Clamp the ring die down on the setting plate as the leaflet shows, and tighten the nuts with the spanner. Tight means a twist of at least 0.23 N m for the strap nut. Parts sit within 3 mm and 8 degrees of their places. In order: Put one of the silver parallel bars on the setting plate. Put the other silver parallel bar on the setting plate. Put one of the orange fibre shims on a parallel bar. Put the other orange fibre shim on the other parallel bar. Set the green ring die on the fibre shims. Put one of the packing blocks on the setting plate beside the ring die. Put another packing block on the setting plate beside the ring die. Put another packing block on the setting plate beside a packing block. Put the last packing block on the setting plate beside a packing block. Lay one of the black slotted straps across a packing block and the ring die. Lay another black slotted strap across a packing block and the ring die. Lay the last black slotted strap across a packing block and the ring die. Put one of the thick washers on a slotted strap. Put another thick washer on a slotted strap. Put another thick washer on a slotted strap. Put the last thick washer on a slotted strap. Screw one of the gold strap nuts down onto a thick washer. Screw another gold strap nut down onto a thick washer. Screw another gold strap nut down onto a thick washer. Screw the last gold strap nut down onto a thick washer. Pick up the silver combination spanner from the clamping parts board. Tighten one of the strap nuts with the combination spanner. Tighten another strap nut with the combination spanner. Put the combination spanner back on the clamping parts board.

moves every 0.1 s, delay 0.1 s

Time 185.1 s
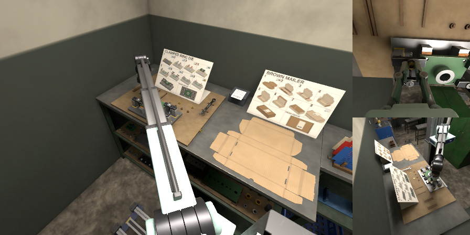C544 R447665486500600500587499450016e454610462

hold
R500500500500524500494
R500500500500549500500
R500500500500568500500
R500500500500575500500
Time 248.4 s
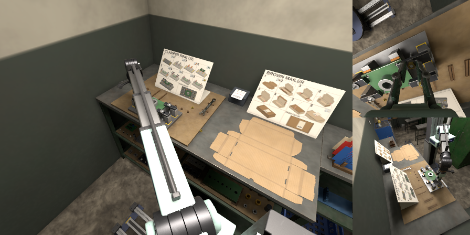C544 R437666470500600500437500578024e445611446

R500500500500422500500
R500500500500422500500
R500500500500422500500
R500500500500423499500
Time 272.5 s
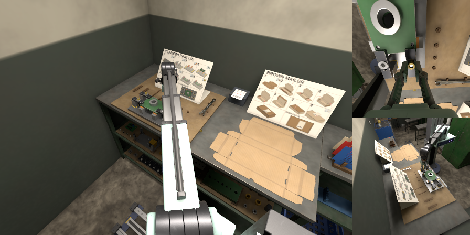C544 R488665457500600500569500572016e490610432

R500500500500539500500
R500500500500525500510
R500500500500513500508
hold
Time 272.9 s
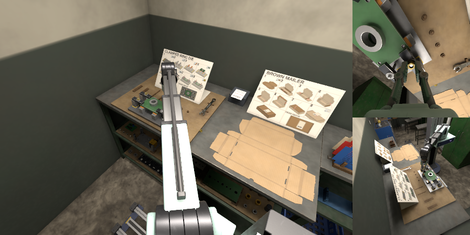C544 R488665457500600500593500536024e490610432

hold
hold
hold
R500500500500475500500
R500500500500450500500
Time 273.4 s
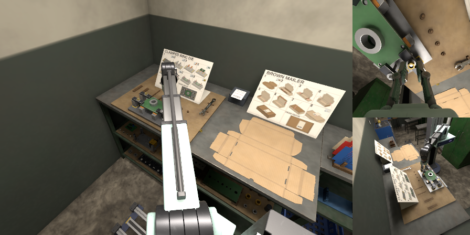C544 R488665457500600500594500533024e490610432

R500500500500431500500
R500500500500425500500
R500500500500423500500
R500500500500423500500
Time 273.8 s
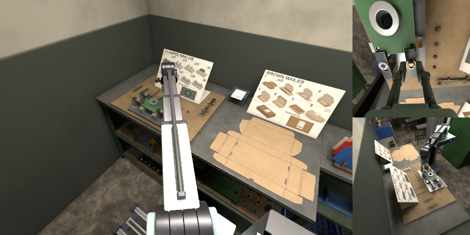C544 R488665457500600500555500584024e490610432

R500500500500422500500
R500500500500422500500
R500500500500422500500
R500500500500422500500
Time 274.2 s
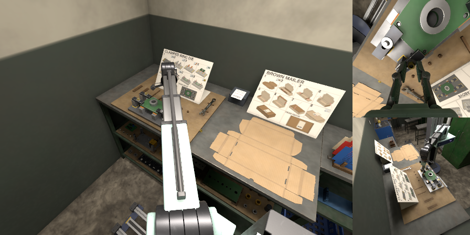C544 R488665457500600500469500595024e490610432

R500500500500422500500
R500500500500422500500
R500500500500422500500
R500500500500423500500
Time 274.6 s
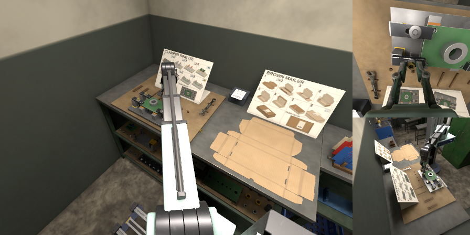C544 R488665457500600500407500536024e490610432

R500500500500423500500
R500500500500422500500
R500500500500422500500
R500500500500422500500
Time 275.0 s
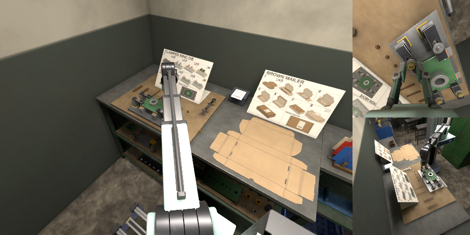C544 R488665457500600500413500450024e490610432

R500500500500422500500
R500500500500422500500
R500500500500422500500
R500500500500424500500
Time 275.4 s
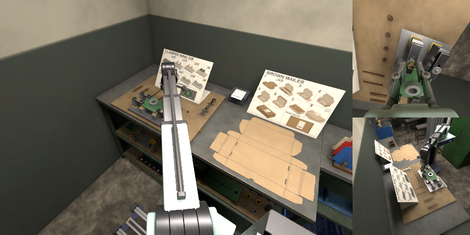C544 R488665457500600500485500401024e490610432

R500500500500433500500
R500500500500445500500
R500500500500462500500
R500500500500475500487
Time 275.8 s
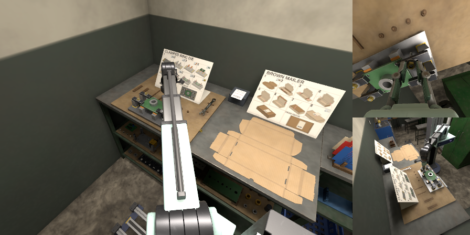C544 R488665457500600500560500420024e490610432

hold
hold
hold
R500500500
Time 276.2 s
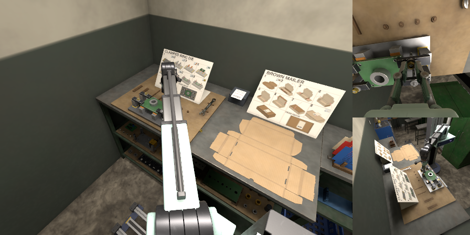C544 R488665457500600500576500435017e490610432

hold
R500500500500500500494
hold
hold
R500500500500524500500
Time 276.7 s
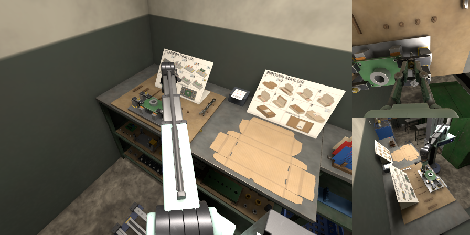C544 R488665457500600500576500435016e490610432

R500500500500549500500
R500500500500568500500
R500500500500575500500
R500500500500577500500
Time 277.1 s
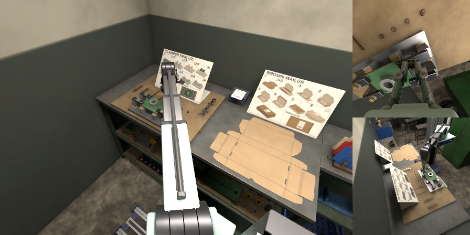C544 R488665457500600500542500409016e490610432

R500500500500578500500
R500500500500578500500
R500500500500578500500
R500500500500578500500
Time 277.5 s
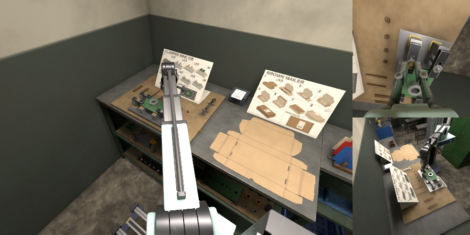C544 R488665457500600500456500410016e490610432

R500500500500578500500
R500500500499578500500
R500500500499578500500
R500500500499578500500
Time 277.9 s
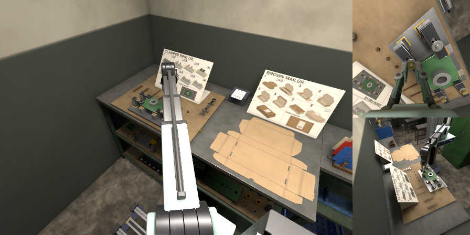C544 R488665457500600500403500478016e490610432

R500500500500578500500
R500500500500578500500
R500500500500578500500
R500500500500578500500
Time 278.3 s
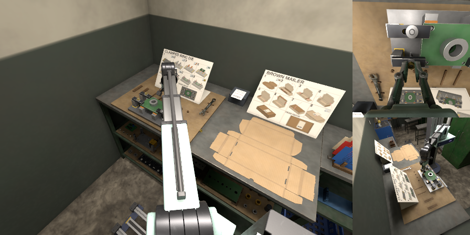C544 R488665457500600500422500562016e490610432

R500500500500578500500
R500500500500578500500
R500500500500577500500
R500500500500577500500
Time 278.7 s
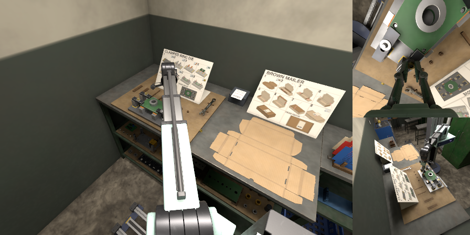C544 R488665457500600500499500600016e490610432

R500500500500576500500
R500500500500567500500
R500500500500555500500
R500500500500539500500
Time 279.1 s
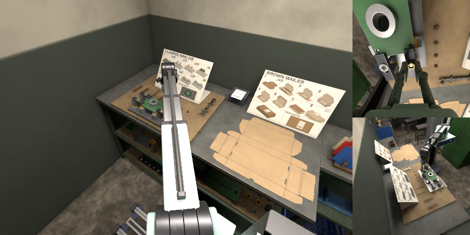C544 R488665457500600500575500566016e490610432

R500500500500525500510
R500500500500513500508
hold
hold
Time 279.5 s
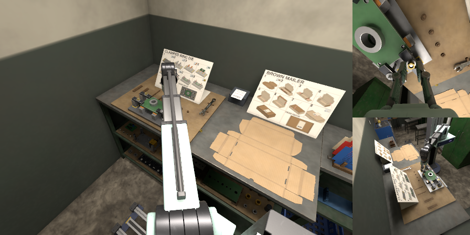C544 R488665457500600500594500535027e490610432

hold
hold
hold
hold
hold
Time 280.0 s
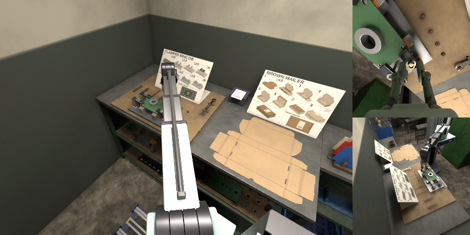C544 R488665457500600500594500534026e490610432

hold
hold
R500500500500476500500
R500500500500451500500
R500500500500432500500
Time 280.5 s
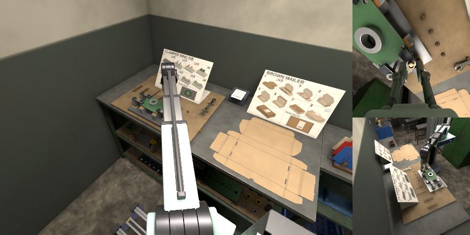C544 R488665457500600500592500539024e490610432

R500500500500425500500
R500500500500423500500
R500500500500422500500
R500500500500422500500
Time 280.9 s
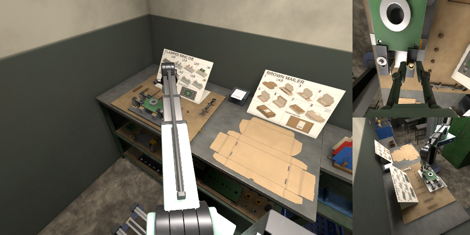C544 R488665457500600500535500594024e490610432

R500500500500422500500
R500500500500422500500
R500500500500422500500
R500500500500422500500
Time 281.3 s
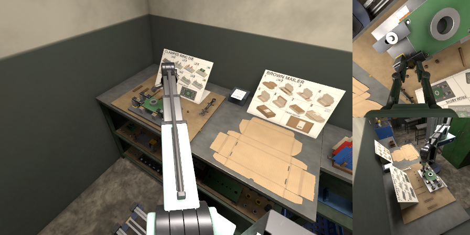C544 R488665457500600500449500586024e490610432

R500500500500422500500
R500500500500422500500
R500500500500422500500
R500500500500422500500
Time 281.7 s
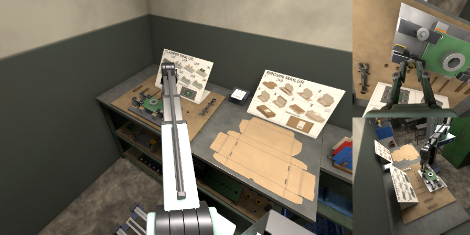C544 R488665457500600500401500514024e490610432

R500500500500422500500
R500500500500422500500
R500500500500423500500
R500500500500423500500
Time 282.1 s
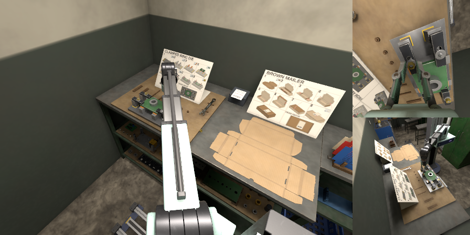C544 R488665457500600500427500432024e490610432

R500500500500422500500
R500500500500422500500
R500500500501424500500
R500500500501433500500
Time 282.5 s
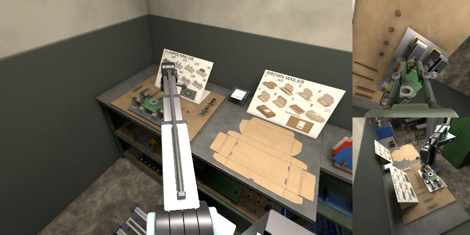C544 R488665457500600500507500400024e490610432

R500500500500445500500
R500500500500461500500
R500500500500475500487
R500500500500487500500
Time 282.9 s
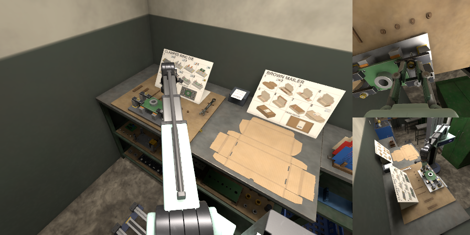C544 R488665457500600500568500427024e490610432

hold
hold
R500500500
hold
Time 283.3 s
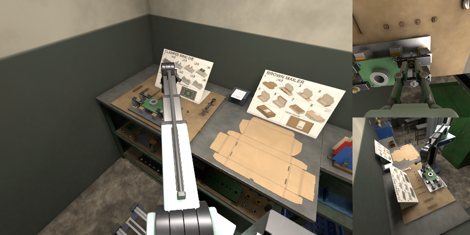C544 R488665457500600500576500435016e490610432

R500500500500500500494
hold
hold
R500500500500525500500
R500500500500550500500
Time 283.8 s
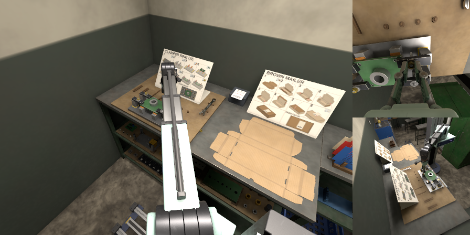C544 R488665457500600500576500435016e490610432

R500500500500569500500
R500500500500575500500
R500500500500577500500
R500500500500577500500
